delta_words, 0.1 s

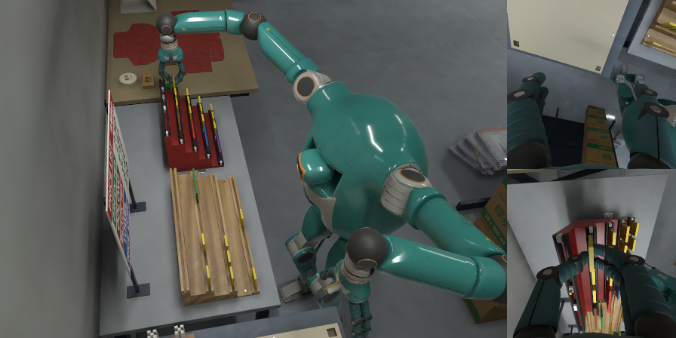R -264 1078 1376, 1 100 0, 98 -1 19, 1, tips 0 -9 145, 12 8 146, -12 8 146. L 229 928 419, 0 100 0, -43 0 91, 126, tips 0 75 145, 12 -74 147, -12 -74 147. Base. Camera 2083, 3 76 65, 100 -4 0

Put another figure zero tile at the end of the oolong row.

R right 1 down 1 close 1t500516492i500488494m500488494 L right 0 B500500500
